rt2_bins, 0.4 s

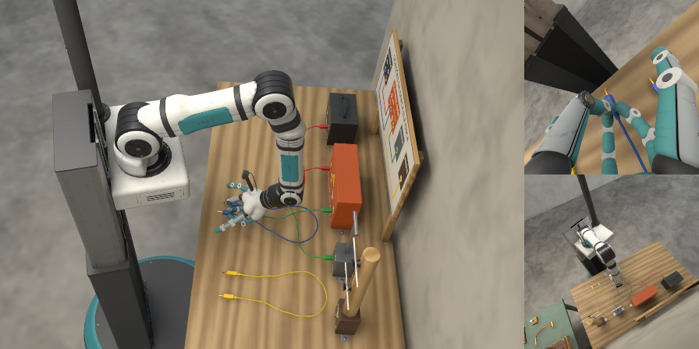R 298 1 75, -69 30 -66, 60 -26 -75, 4, tips 0 -3 137, 89 -29 145, 12 5 142, -12 6 142, -89 -29 145. Base. Camera 85 -1006 1600, 18 59 -79, 97 -24 5

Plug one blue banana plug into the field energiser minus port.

0 129 129 141 126 123 152 255 128 128 128 128 128 128 128 128 128 128 128 128 128 128 128 128 128 128
